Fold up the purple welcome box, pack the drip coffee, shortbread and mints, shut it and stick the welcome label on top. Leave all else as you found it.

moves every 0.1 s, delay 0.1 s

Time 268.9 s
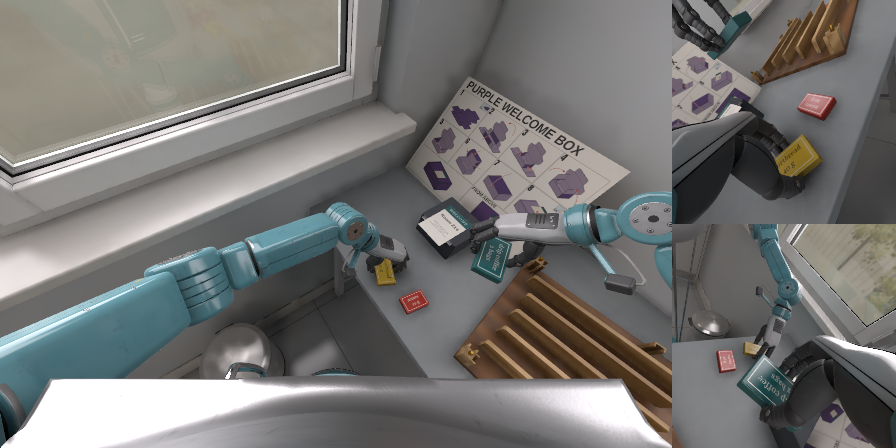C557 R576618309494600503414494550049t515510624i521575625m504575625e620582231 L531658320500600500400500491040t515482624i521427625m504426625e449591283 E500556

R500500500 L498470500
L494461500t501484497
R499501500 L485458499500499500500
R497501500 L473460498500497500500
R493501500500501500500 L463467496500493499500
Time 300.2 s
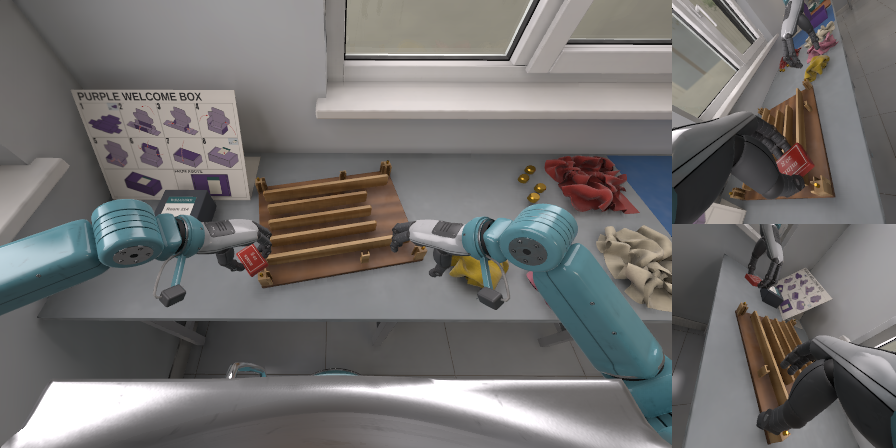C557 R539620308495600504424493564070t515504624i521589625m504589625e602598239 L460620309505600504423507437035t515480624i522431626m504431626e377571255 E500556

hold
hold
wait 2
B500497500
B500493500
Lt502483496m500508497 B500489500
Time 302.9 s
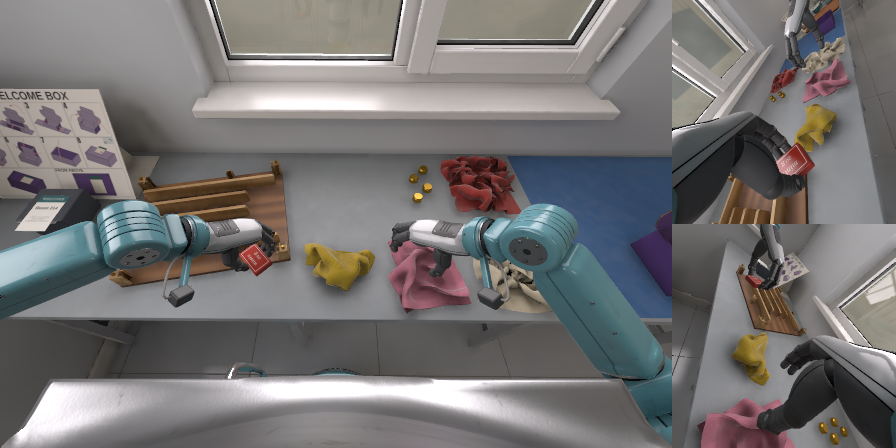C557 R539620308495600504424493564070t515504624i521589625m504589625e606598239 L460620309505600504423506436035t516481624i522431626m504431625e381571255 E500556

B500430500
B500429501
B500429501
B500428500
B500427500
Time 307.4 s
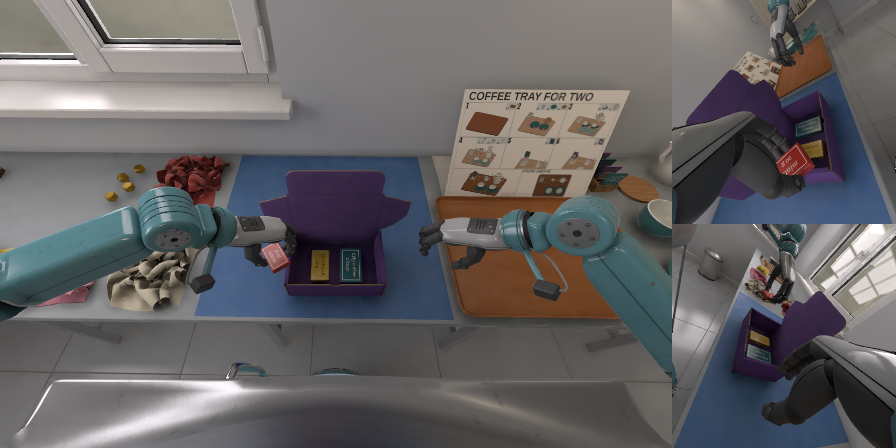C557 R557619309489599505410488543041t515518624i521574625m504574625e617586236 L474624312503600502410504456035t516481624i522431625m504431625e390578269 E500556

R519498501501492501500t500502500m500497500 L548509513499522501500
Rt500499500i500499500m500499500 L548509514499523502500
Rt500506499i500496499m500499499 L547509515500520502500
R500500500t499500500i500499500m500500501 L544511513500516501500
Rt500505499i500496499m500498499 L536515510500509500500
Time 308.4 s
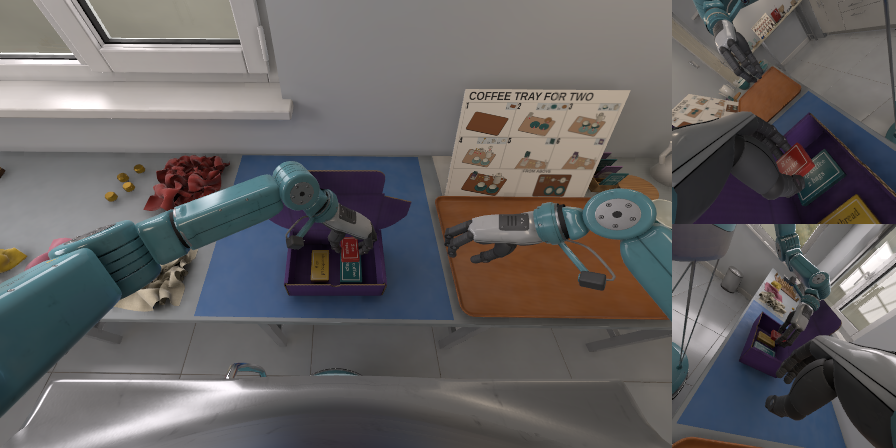C557 R564619309487599505407486533029t515525624i521569625m504570625e619584236 L509635322500600500400500499035t516481624i522431625m504431625e424583288 E500556

L500502500
L499513500
L499525500
L499532500
L500532500
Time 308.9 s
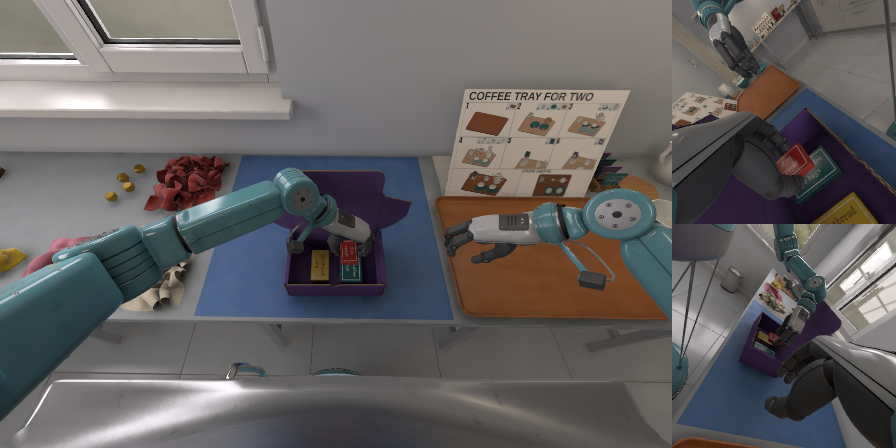C557 R564619309487599505407486533032t515523624i521570626m504570625e619584236 L508642322500600500400500499035t516481624i522431625m504431625e425586286 E500556

L500527499
L500519500501500500500
L500510500
hold
hold
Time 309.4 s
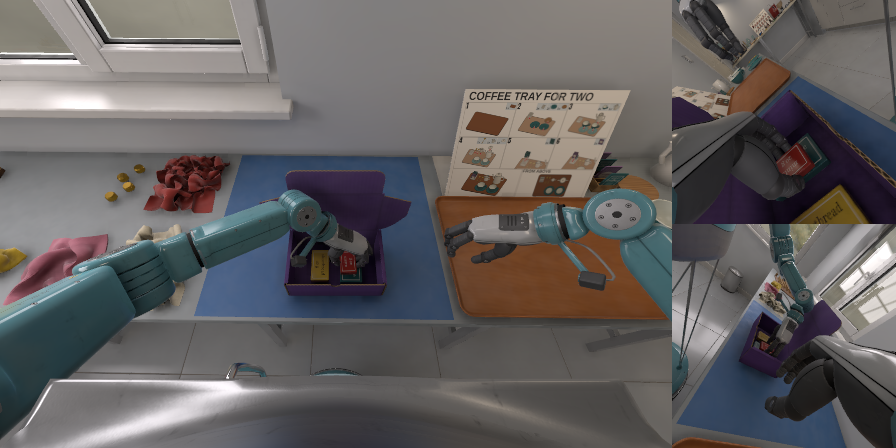C557 R564619309487599505407486533032t515523624i521570626m504570625e619584236 L508653322500600500400500499035t516481624i522431625m504431625e428589284 E500556

hold
hold
R500491508497500502500 L500499500t499488498i499507498m501506498
R499481516495501504500 L500498500t500496499i500503499m500502499
R498478519494503505500 L500497501t500501500i500499500m500499500
R497479518495504504500 L499493500i500498500
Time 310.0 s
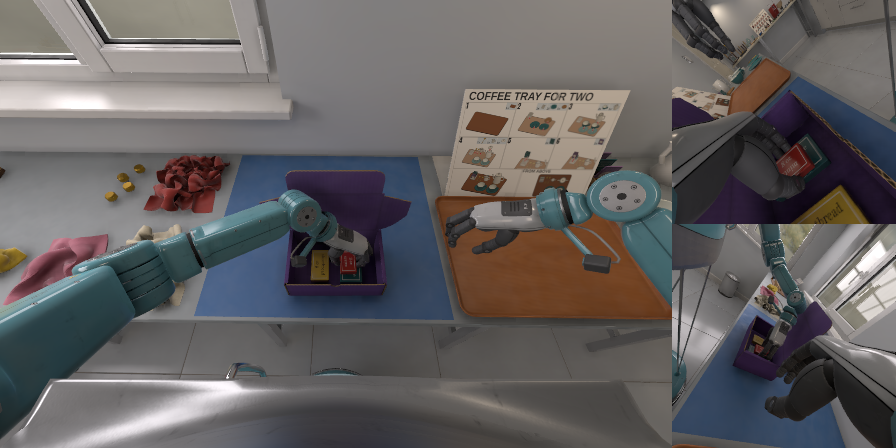C557 R563613313484599501408484535032t515523624i521570626m504570625e618584241 L508652322500600500400500499036t515482624i521431625m504431625e428589284 E500556

R496480516496505504500 L500475500t500501500i500498500m500498500
R494482516496506504500 L500457500t500502500i500497500m500497500e487484511
R493483516496507503500 L495450499500501500500t500505500i500493500m500492500
R492483517496508503500 L488452497500502500500t500508500i500489500m500489500
R491484515497509503500 L474461494501505500500t500505500
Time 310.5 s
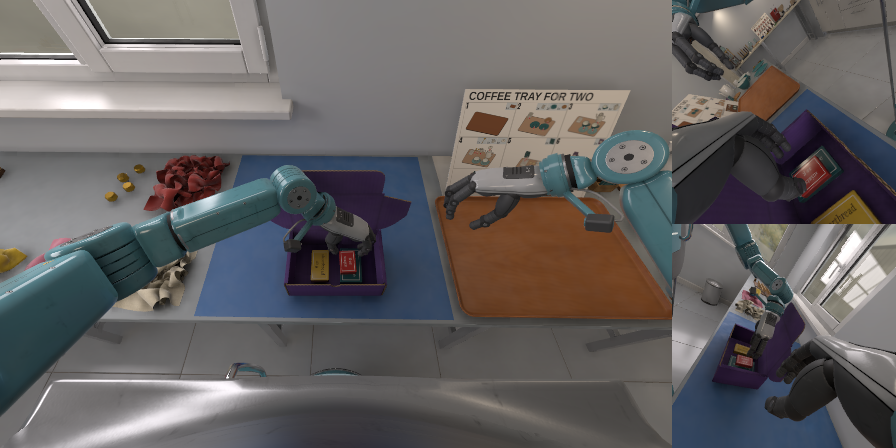C557 R560603322477597495413482546032t515523624i521570626m504570625e616583251 L507634322500600501400500500046t515486624i522424625m504424625e422583288 E500556

R491487514497510502500 L461470492502508500500t500502500i500495500
R491489512498509501500 L453478490503510500500
R491491511498509501500 L451481490504512500500
R491492510498509501500 L450483490504513500500
R490493510499511501500 L450483492504515499500
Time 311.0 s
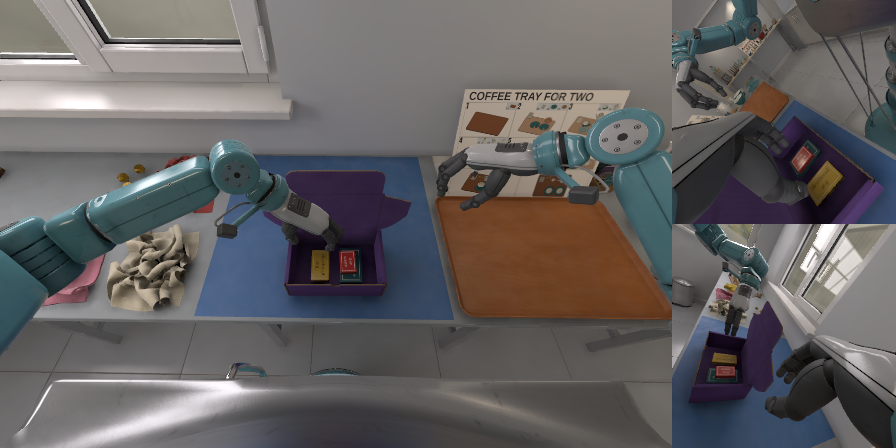C557 R555597329473596494423482561032t515523624i521570626m504570625e613583258 L485620317501600507401500517057t515489624i522418625m504418625e403576284 E500556

R487493511499515501500 L453479495506519498500
R483493512499519501500 L459475502508522496500
R481494512500525501500 L468474516509525494500
R479496510502530501500e483516500 L477477530510526492500
R477498508503533502500e475523500 L484479538510526491500
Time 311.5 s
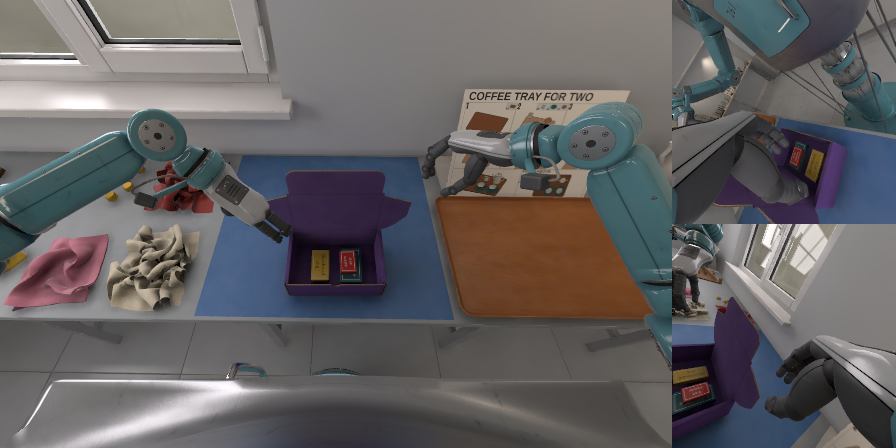C557 R546594336471595505455481587032t515523624i521570626m504570625e608587261 L463606322516597520418502557056t515489624i522418625m504418625e389566279 E500556

R475498506504533502500e467525504 L487482540510525491500
R468498505504529502500 L490485536509521492500
R461498504503523502500 L492488529507516494500
R458500502502513501500 L496494517504509497500
R460502500501505500500 L499498506
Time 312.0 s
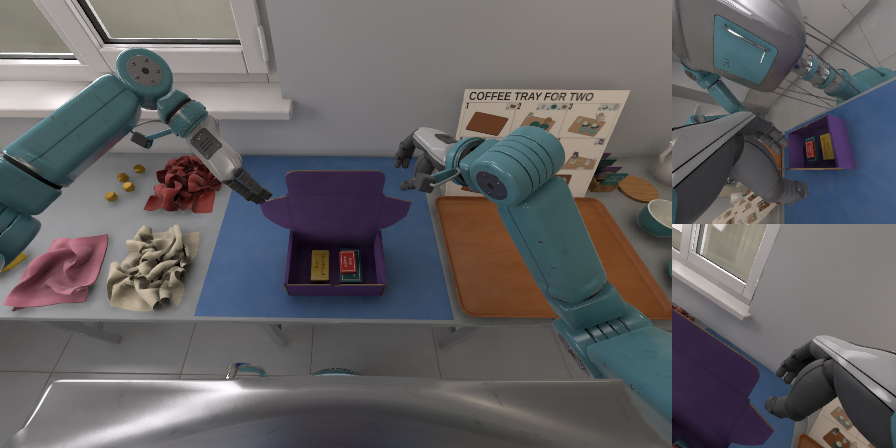C557 R528593339473594523498475597032t515523624i521570626m504570625e586598266 L459598338536590524442502581056t515489624i522418625m504418625e398563288 E500556

R465504499
R471504499 L500500500
R483503500
hold
R500501500
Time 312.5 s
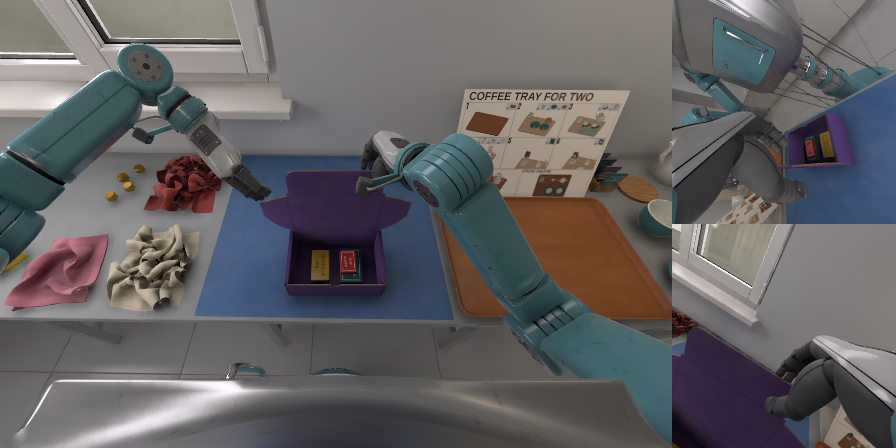C557 R516594339474594524499475597032t515523624i521570626m504570625e576599269 L459598339536590524442501581056t515489624i522418625m504418625e398563288 E500556

hold
hold
hold
Rt500505500i500494500m500496501
L500500500500501500500
Rt500505500i500494500m500495500
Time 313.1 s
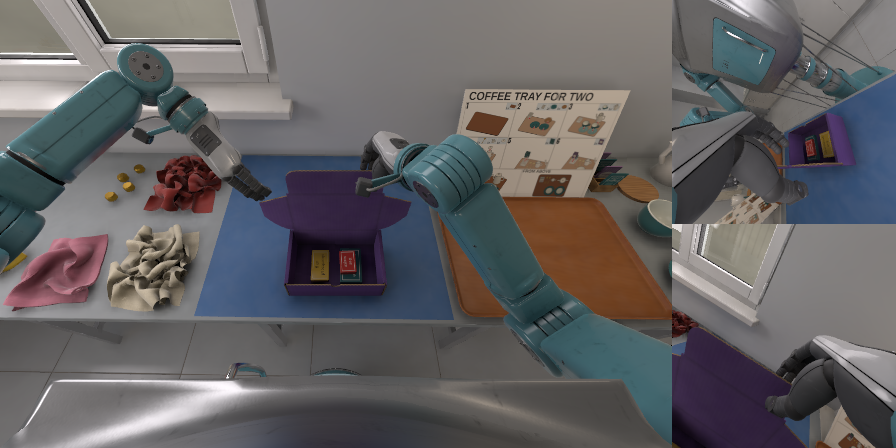C557 R516594339474594524499475597028t515525624i521567626m504568625e576599269 L459598339536590524442501581056t515489624i522418625m504418625e398563288 E500556

Rt500505500i500494500m500494500
Rt500504500i500494500m500494500
Rt500504500i500494500m500495500
Rt500504500i500494500m500494500
Rt500504500i500494500m500494500
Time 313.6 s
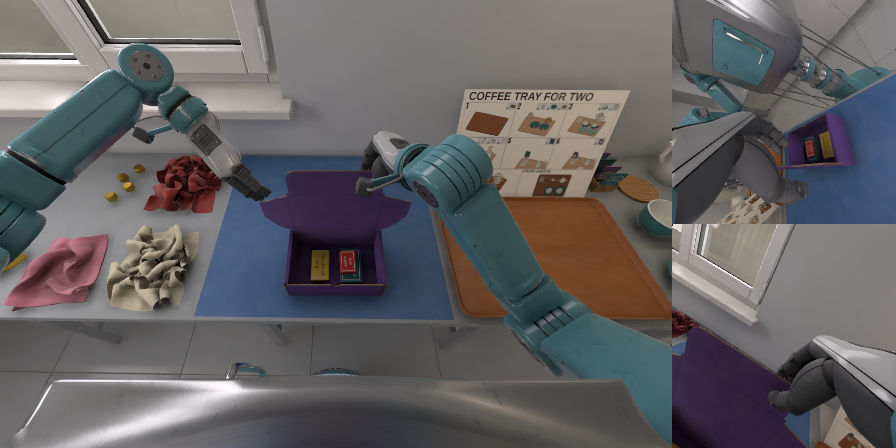C557 R516594339474594524499475597013t515532624i521558626m504560626e576599269 L459598339536590524442501582056t515489624i522418625m504418625e398563289 E500556

Rt500505500i500493500m500494500
Rt500505500m500494499
Rt500505500m500495500
Rt500501500i500496499m500499500
Rt501513495i499488495m500497498
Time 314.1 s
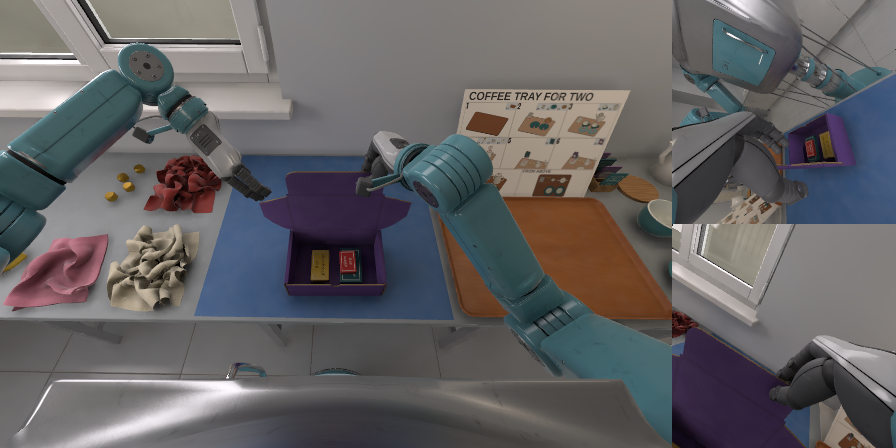C557 R516594339474594524499475597001t516536625i522552626m504552626e576599269 L459598339536590524442501582056t515489624i522418625m504418625e398563289 E500556

R500500500t502525488i498480491m501493495
Rt504534482i497476487m501490494
hold
R500500495505500500500t504532484i498476487
R501502486513500500500
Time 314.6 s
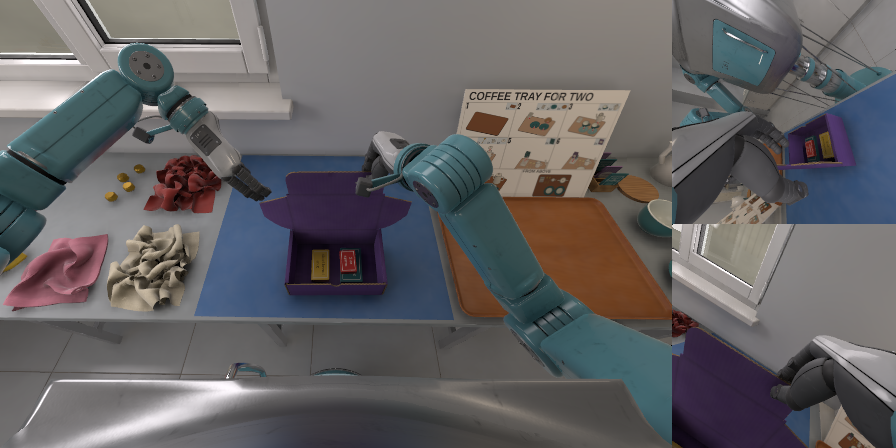C557 R516594339474593524499475597000t516539624i521551626m505551624e576599269 L459598339536590524442501582056t515489624i522418625m504418625e398563288 E500556

R501505478519500500500
R501507475524500500500
R501510477527500500500
R501512480528500500500e517508442
R501514485528500500500e510505446
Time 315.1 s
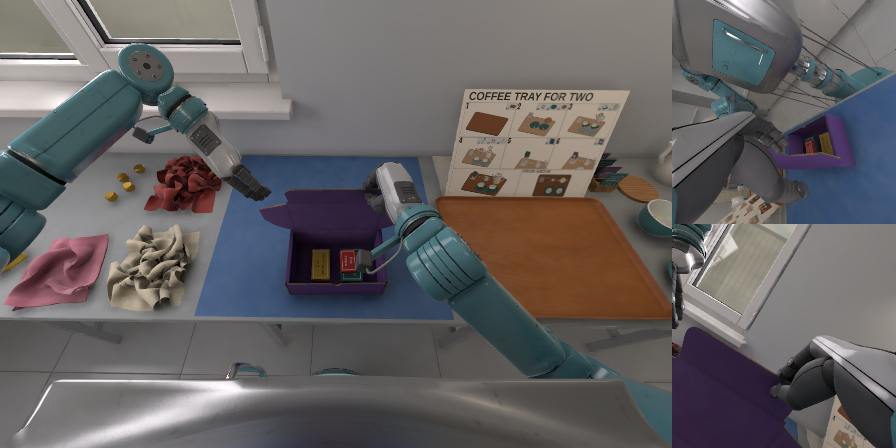C557 R516596329474576559500438579000t516539624i521551626m505551624e584606249 L459598339536590524442501582056t515489624i522418625m504418625e398563289 E500556

R500516489526500500500e501504452
R501518491523500499500e494503460
R501520493522500499500e500500479
R500522495521500499500e510496504
R500522497522500499500e511496519
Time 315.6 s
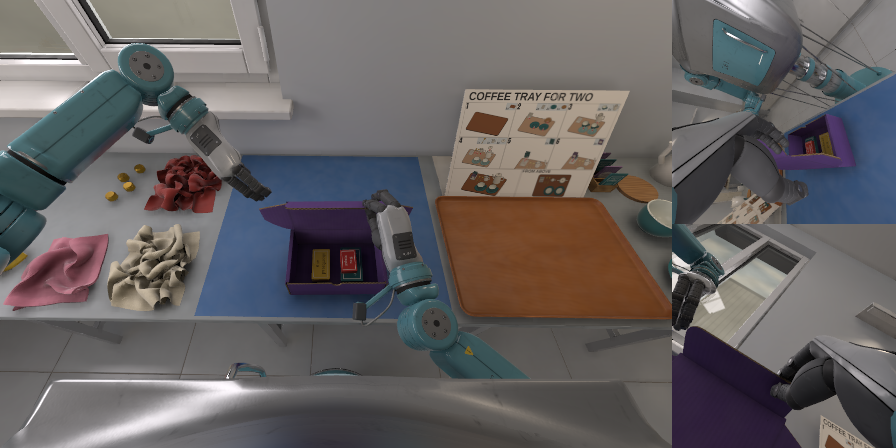C557 R516601324474542587500410544000t516541623i521552626m505552625e586607227 L459598339536590524442501582056t515489624i522418625m504418625e399563289 E500556

R501522500525500500500
R500523501527500500500
R500523501528499500500t504529485i497474487m499488494e485502535
R500521502526499500500
R500518504522500500500
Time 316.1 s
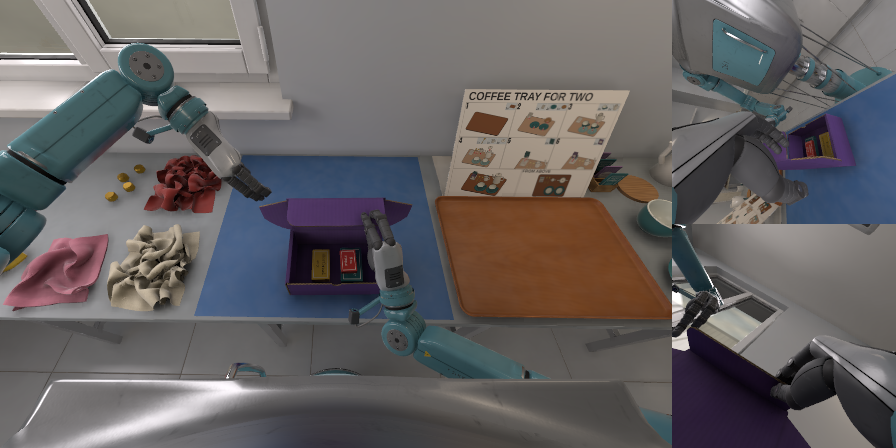C557 R516609323473496596500400496000t515540624i521551626m502552624e585607240 L459598339536590524442501582056t515489624i522418625m504418625e398563289 E500556

R501514504516500500500t505531484i497476487m504491495
R501508502508500500500
hold
hold
hold
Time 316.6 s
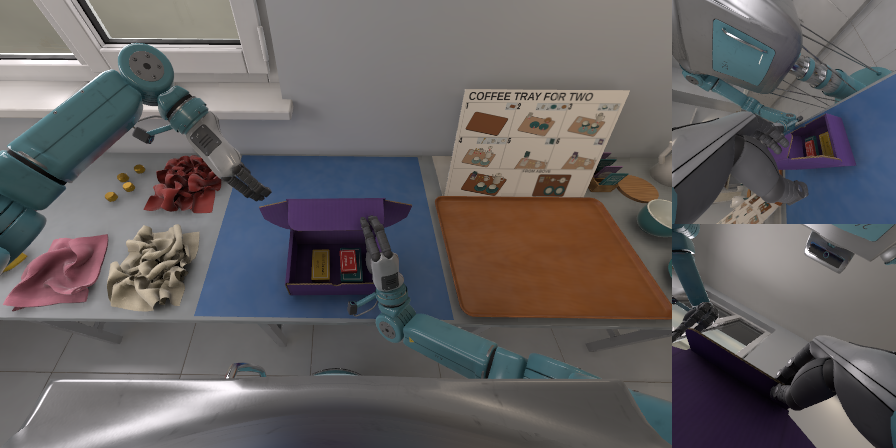C557 R516612323473477593501403476000t516539624i522550626m506551624e576608249 L459598339536590524442501582056t515489624i522418625m504418625e398563289 E500556

R500497502492500499500t502519492i498487494m499494497 Lt500494500i500505500m500505500
R500492502484500499500t500502500i500499500m500499500
R501488501479501499500t500499500i500501500m500501500 Lt500494500i500505500m500505500
R501486500477501499500t500499500i500501500m501502500 Lt500496500i500505500m500505500
R501485501476500500500t500499499i500502499m500502499 Lt500496500i500505500m500504500
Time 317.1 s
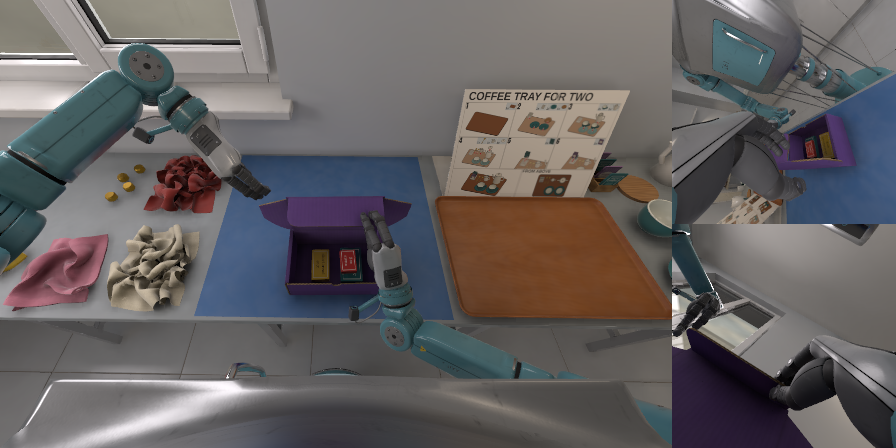C557 R516609324474504596500400504001t516537624i522553626m505553625e586607241 L459598339536590524442501582044t516483624i521423625m504423625e398563289 E500556

R501484503475500500500t500498499m500502499 L500500500501499500500i500503500m500501500
R501482507474500500500t500493500i500511499m500508500 Lt500486498i499509499m500505499
R500482510475500500500t500487501i501520500m499515501 Lt500498500i500502500m500502500
R500483512477500500500t500484501i499523498m499516501e481507482 Lt500501500i500499500m500501500
R501484513479500500500t500490501i499512500m499512501e482506496 L500501500
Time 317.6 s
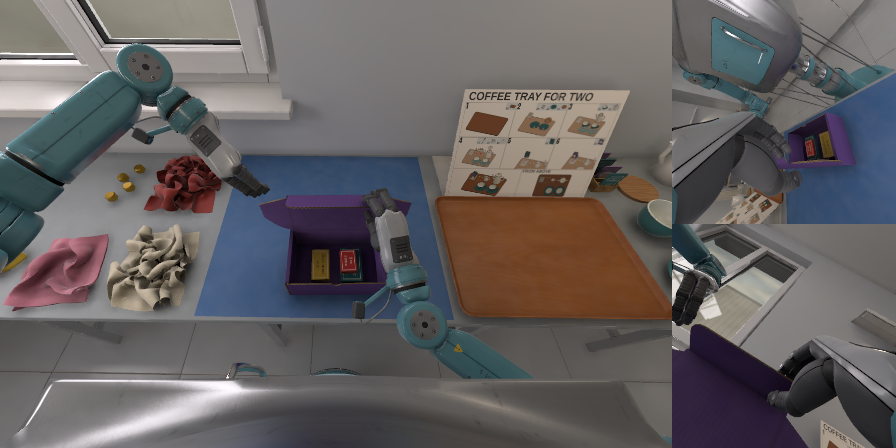C557 R516602328474546585500412548029t516525625i522571625m505567625e585608229 L459598339536590525442501581033t516476624i521429625m504428625e398563288 E500556

R511487511481499499500t500495500i499503500
R531492508481499496500i500498501
R543495507479497493500
R542494508477494490500 L501500500
R532493509476488488500
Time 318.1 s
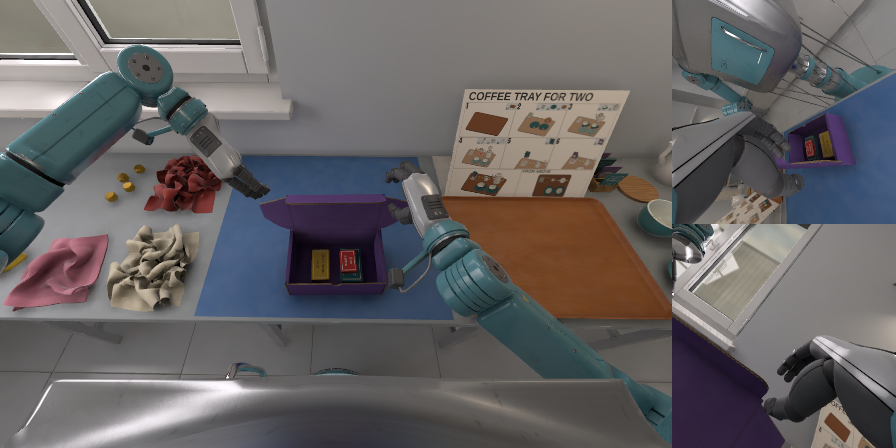C557 R529598331476573564492433574038t515521625i521574625m504573626e597602238 L459599339536590525442501581037t515479624i521427625m504427625e398563288 E500556

R521493510477482486500 L500501500t500501500
R514494509478477486500
R511495509480475487500 L500501500
R508495508484473487500 L500501500
R505496508490470488500 L501501500
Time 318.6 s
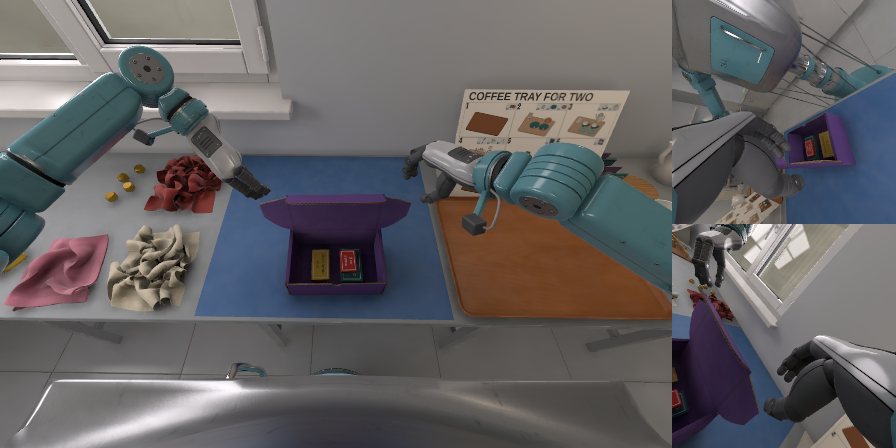C557 R540595335485597520444475579038t515521625i521574625m504573626e619570264 L459599339536590525442501581038t515480624i521427625m504427625e398563288 E500556

R502498507496469488500 L501501500501500500500
R499500505502468488500
R498501503505468489500 L500501500
R498502503507468489500
R499503503507468490500 L501501500
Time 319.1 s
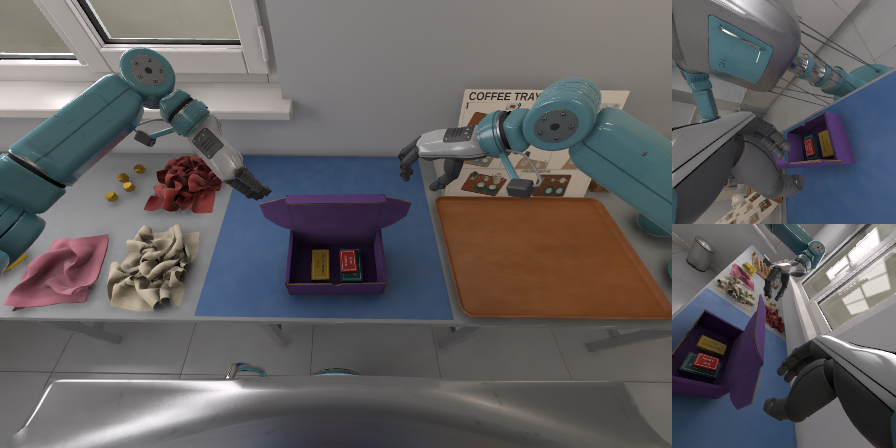C557 R541595337495599516409489539038t515521625i521574625m504573626e617564272 L460600339536590526442500581038t515480624i521427625m504427625e398563288 E500556

R499503502506467491500 L501501500
R500504502506466493500 L501502500
R500504502505466496500
R500504502505466499500 L501502500
R499504502506466501500
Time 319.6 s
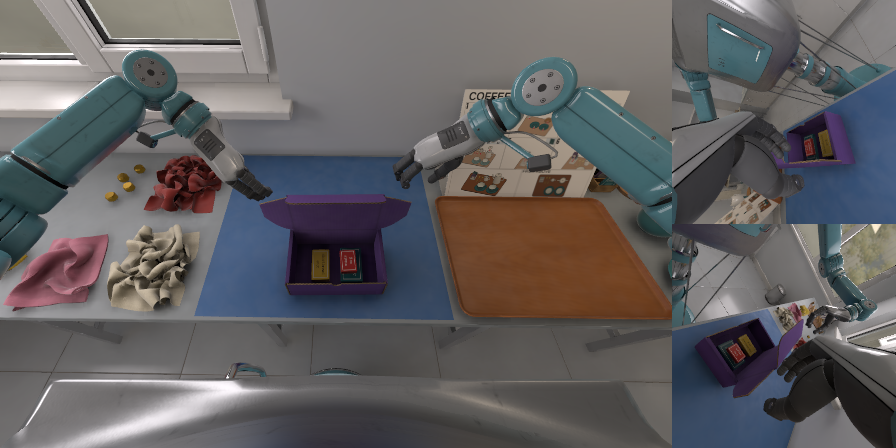C557 R541597339492596525404499472038t515521625i521574625m504573626e609563282 L460600339536590526442500581038t515480624i521427625m504427625e398564288 E500556

R499504502507466503500 L501501499
R498505502508467505500 L501501500
R497509502507469506500 L501503500
R496515502507471505500 L501505500
R495522501505478504500 L502514500
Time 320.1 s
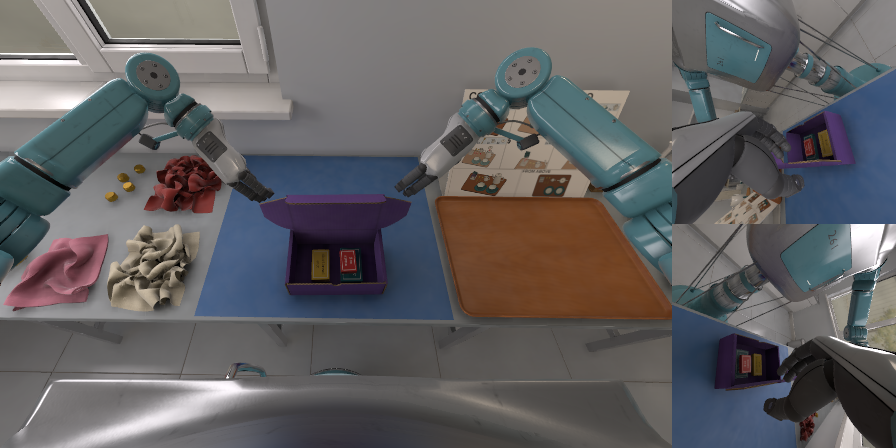C557 R539600340470592526432499426038t515521625i521574625m504573626e602565287 L461602339536590526442500581038t515480624i521427625m504427625e398564288 E500556

R495529500503490502500 L503526500
R496532500 L504532500
R497530500 L503530500e504508499
R499522500 L502521500
L500509500
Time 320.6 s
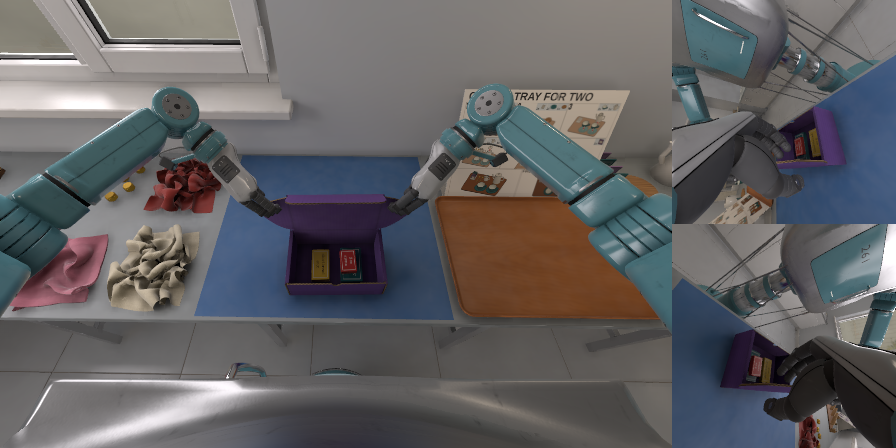C557 R536615340464590525444500417038t515521625i521574625m504573626e596570288 L462615339536590526442500581038t515480624i521427625m504427625e401569287 E500556

R500502500
hold
L500500500
hold
hold
R500499500 L501500500
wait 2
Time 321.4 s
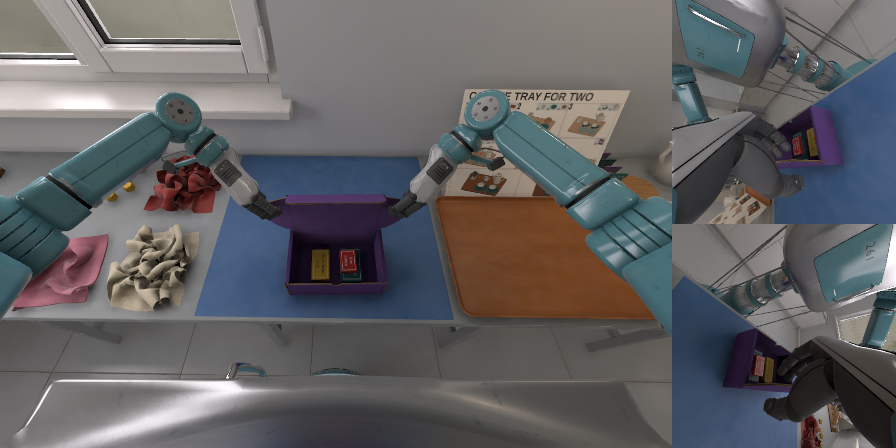C557 R536616340464590525443500418038t515521625i521574625m504573626e596571288 L463616339536590526442500581038t515480624i521427625m504427625e401569287 E500556

hold
Rt500505500i500495500m500495500 Lt500495500i500505500m500505500
hold
Rt500505500i500495500m500494500 Li500505500m500505500
Rt500505500i500495500m500494500 Lt500496500i500505500m500505500
Ri500495500m500494500 Lt500497500i500505500m500505500
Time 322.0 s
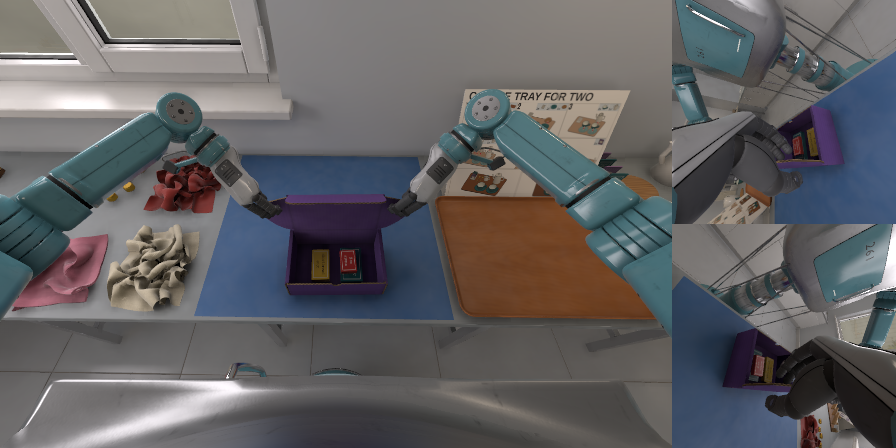C557 R536616340464590525443500418028t516526624i521568625m504568626e596571287 L463616339536590526442500581028t515475624i521432625m504432625e401569287 E500556

Rt499504500i500495500m500494500 Lt500496500i500505500m500505500
Rt499505500i500495500m500494500 Lt500496500i500505500m500505500
Ri500495500m500494500 Lt500496500i500505500m500505500
Rt500505500i500495500m500499499 Lt500496500i500505500m500505500
Rt500505500i500495500 Lt499496500i500505500m500505500
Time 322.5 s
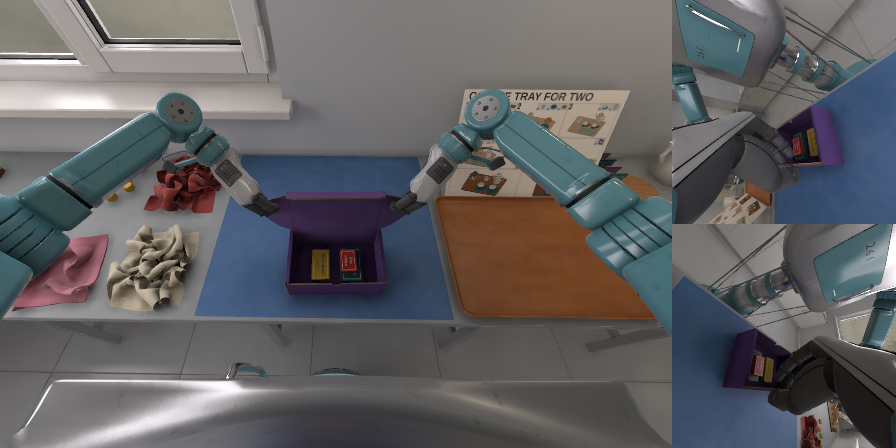C557 R536616340464590525443500418013t515532625i521561625m504560626e596571288 L463616339536590526442500581015t516470624i521440626m504440625e401569287 E500556

Rt501500500i500495500 Lt499496500i500506500m500503500
Rt500499500i500494500 Lt500501500i500506500m500500499
Ri500494500 Lt500501500i500506500
Rt500507498i499496498m500499499 Lt501487497i499507497m500506498
Rt502521493i499489495m500494498 Lt503474490i498514492m500510496
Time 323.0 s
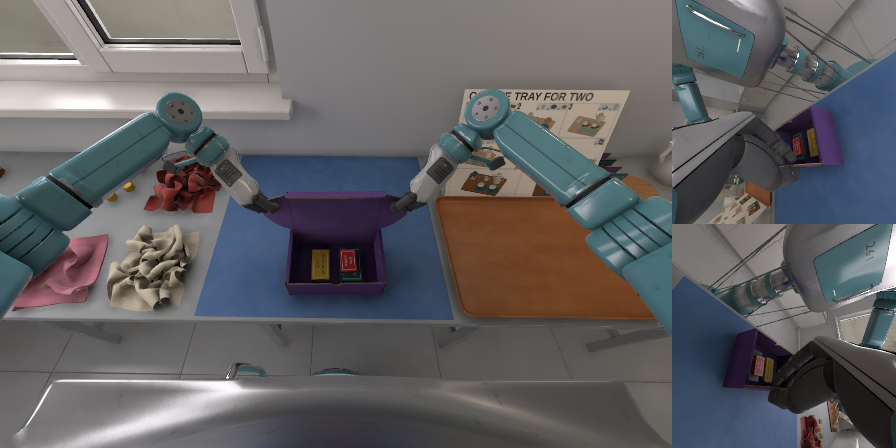C557 R536616340464590525443500418009t515533625i521553626m504561625e596571287 L463616339536590526442500581009t515469625i521448626m504441625e401569287 E500556

Rt504531486i498484491m500490496 Lt504466484i498518489m501514494
Rt504531485i498482490m500488495 Lt504470485m501514493
Ri497482490 Li500517491
R499500493502503500500 L501500493502497500500t504472487m500514494
R496501480505508500500e525505479 L504502480506491500500
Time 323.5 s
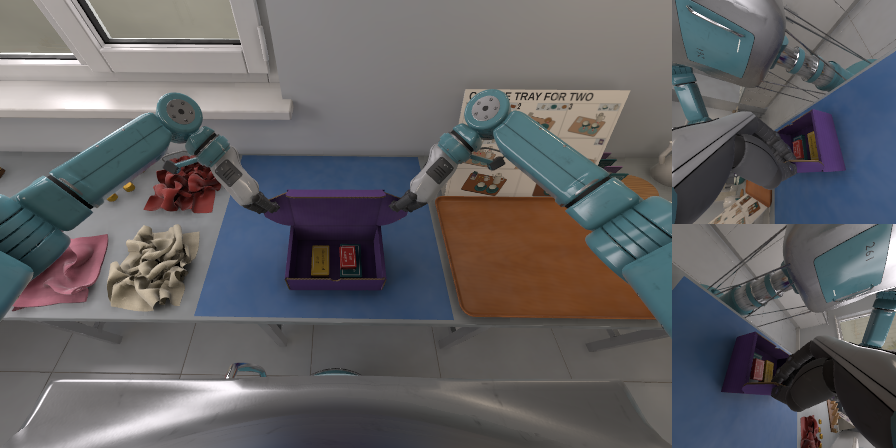C557 R536616339464590526442501418000t515540623i522550624m504559624e597572286 L463616338535590527441499580000t514462623i520451623m504444625e400570286 E500556

R494502473507514500500 L507502473507485500500
R491501476505519501500 L510501476504481499500
R489501484502522503500 L512501484502478498500t503474488i499516492m502509495
R488502489501523503500 L512501489501477497500t502479491i499513493m502505496
R488501491500523503500 L511501491500476497500t501476490i499516492m502505497
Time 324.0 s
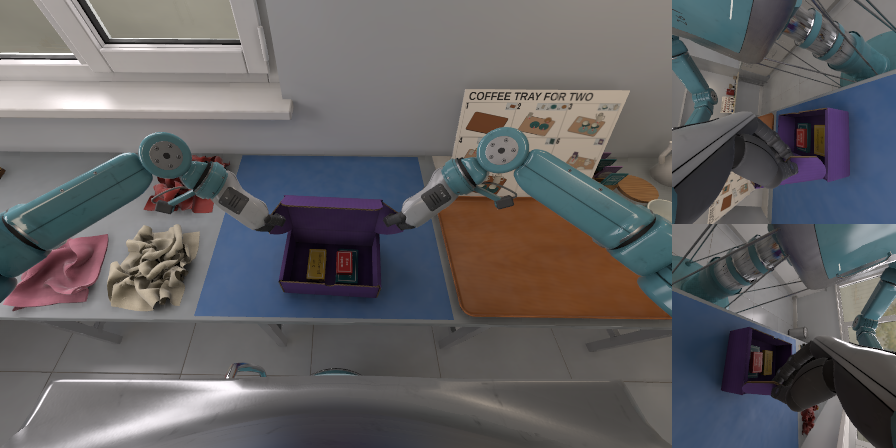C557 R533617329474587542420506440000t515540623i522550624m504557624e608574275 L466617329525587543419494558000t517462623i521450624m503449624e389572274 E500556

R488501492500524503500 L511501493500476498500t501473487i497518490
R488500495500524502500 L512501495500477498500t500471486
R488500497500524502500 L512501496500477498500i497519489m500505497
R487500498500524502500 L512501497499476498500t500472486
R487500499500524502500 L513500499499476498500i498520489
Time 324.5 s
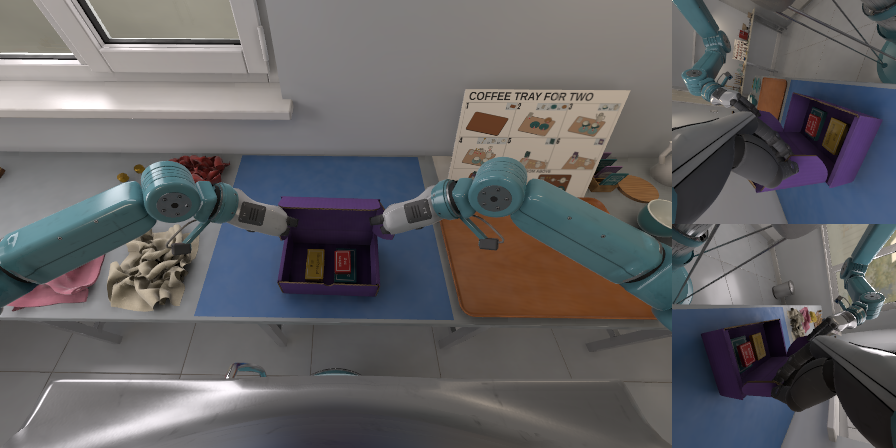C557 R527617326494586550401502484000t515540623i522550624m504556624e611579267 L472617326505586550401498513000t517462623i521450624m505450623e387576268 E500556

R487500500500523502500 L513501500500476498500
R487500500502523503500 L513501500501477498500
R487501500503522502500t505529485i498481490m501494497 L513502499502479498500
R488501500503519502500 L512502499503481499500t500473486m500503498
R492501501503514501500 L508502500503486499500
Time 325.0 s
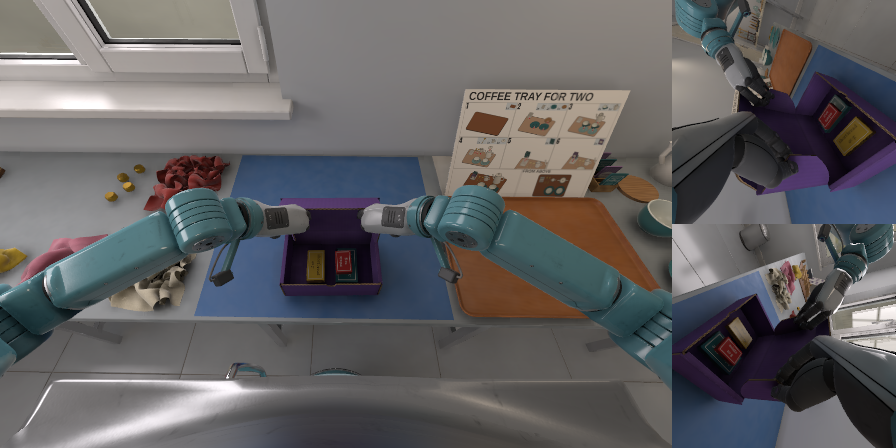C557 R521617326510585552403497524000t515540623i520551624m505554623e602590264 L478617325488585551404503473000t517461623i520449624m505450623e397588265 E500556

R496501501
Rt504528486i499479488m500497498 L502502500
L501502501500500501500
hold
hold
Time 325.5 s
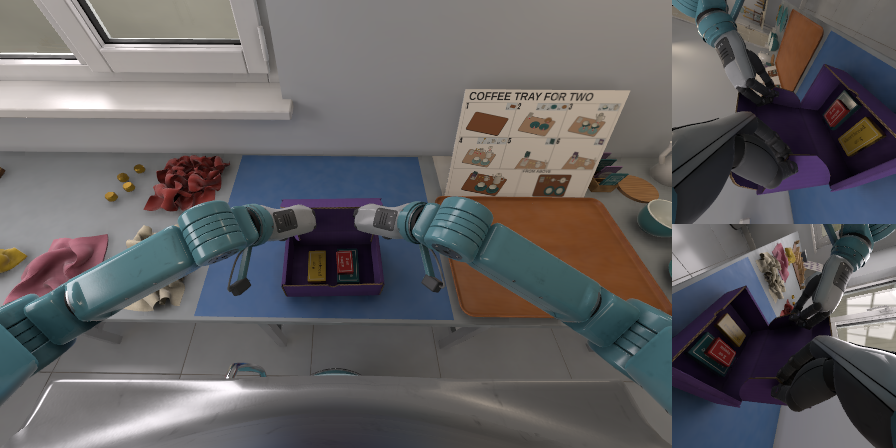C557 R520617326512584552404496529000t515540623i521551624m505554622e599592263 L479617326486584552405505468000t517461623i520449624m505450623e399591264 E500556

R499503496504500499500 L499504496503500501500t499473487i499521488
R497507490510501500500 L497508489510499501500
R496512484515500500500 L495513483515499501500
R495516480519499499500 L494517481519500502500
R498519480521499499500 L495519481521502502500
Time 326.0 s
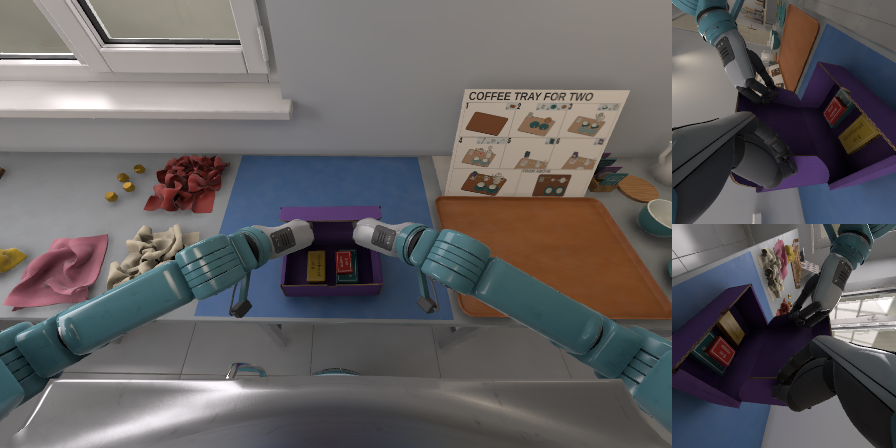C557 R519620322512575565405490529000t515540623i521551624m505554622e600596255 L478620321486575565406510468000t516461623i520449624m505449623e397593256 E500556

R500520481522498498500 L496521481522503503500
R502522483523496497500 L496523483523504504500
R504524485523495496500m500498500 L496524485523505505500
R504523488519494495500 L496522488519505506500
R503519492514495495500 L497518492514504506500
